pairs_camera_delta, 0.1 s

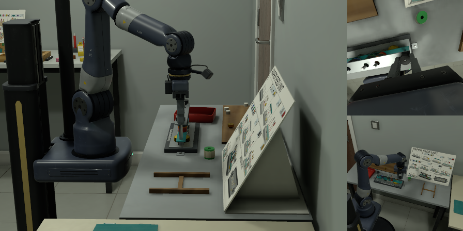R 21 7 1734, 2 97 26, 1 26 -97, 27. Base. Camera 570, -2 -96 -27

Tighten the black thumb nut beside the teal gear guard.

position x=+0 y=+0 z=+0 grip=+15 | base forward=+0 left=+0 turn_left=+0.0
